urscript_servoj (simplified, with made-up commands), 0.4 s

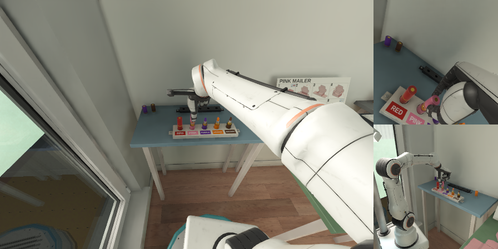R joints -25 -13 112 -27 50 9, 536 204 106, 5 1 -100, 98 17 5, 8, tips 21 46 176, 22 86 178, 10 64 89, -14 61 79, -31 59 72. Torso joints 292. Base. Camera 23 168 515, 73 10 -67, 13 -99 0
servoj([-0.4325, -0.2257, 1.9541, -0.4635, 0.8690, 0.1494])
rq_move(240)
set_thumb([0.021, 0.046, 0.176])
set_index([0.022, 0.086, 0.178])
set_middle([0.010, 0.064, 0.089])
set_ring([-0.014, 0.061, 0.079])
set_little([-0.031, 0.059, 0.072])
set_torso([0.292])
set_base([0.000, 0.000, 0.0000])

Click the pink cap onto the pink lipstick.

servoj([-0.4346, -0.2223, 2.0005, -0.4635, 0.8117, 0.1889])
rq_move(255)
set_thumb([0.024, 0.070, 0.168])
set_index([0.026, 0.062, 0.169])
set_ring([-0.015, 0.061, 0.080])
